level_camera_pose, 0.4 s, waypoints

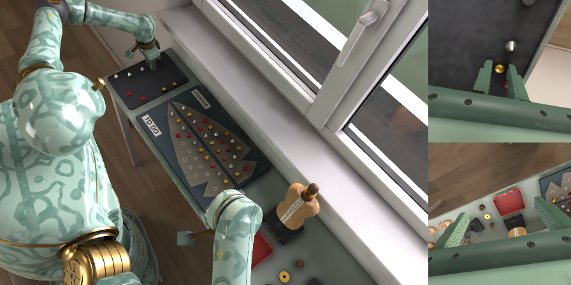R 74 753 168, 0 100 0, -44 0 90, 110. L -179 1047 948, 5 100 6, -59 -1 81, 25. Base. Camera 1847, 6 87 49, 100 -7 0
R519688292500600500456500590110 L455762487505600506441499581025 B500500500

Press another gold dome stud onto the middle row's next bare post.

L455762487505600506441499581000
